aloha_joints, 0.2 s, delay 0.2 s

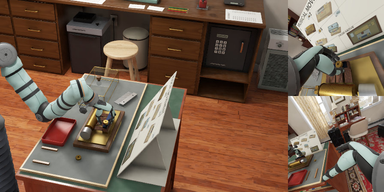R joints 15 54 2 136 -120 61 -125, 412 -135 1013, -5 91 -41, 99 1 -11, 81, tips 13 -10 103, 18 89 104, 3 90 105. L joints 40 12 18 110 33 -142 84, 520 397 903, 0 1 -100, -62 -79 0, 27, tips 14 -19 105, 19 -58 106, 3 -58 105. Torso joints 209. Base. Camera 1328 -485 1894, -46 67 -58, 80 59 4
[0.689, 0.214, 0.312, 1.912, 0.571, -2.485, 1.468, 0.33, 0.014, -0.019, 0.105, 0.019, -0.058, 0.106, 0.003, -0.058, 0.105, 0.254, 0.946, 0.033, 2.376, -2.090, 1.073, -2.179, 1.00, 0.013, -0.010, 0.103, 0.018, 0.089, 0.104, 0.003, 0.090, 0.105, 0.209, 0.000, 0.000, 0.000]

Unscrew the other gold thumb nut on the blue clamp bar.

[0.557, 0.489, 0.359, 1.917, 1.228, -2.212, 0.773, 0.34, 0.013, -0.019, 0.105, 0.018, -0.059, 0.105, 0.003, -0.059, 0.105, 0.253, 0.945, 0.034, 2.374, -2.089, 1.072, -2.181, 1.00, 0.013, -0.010, 0.103, 0.018, 0.089, 0.104, 0.003, 0.090, 0.105, 0.209, 0.000, 0.000, 0.000]
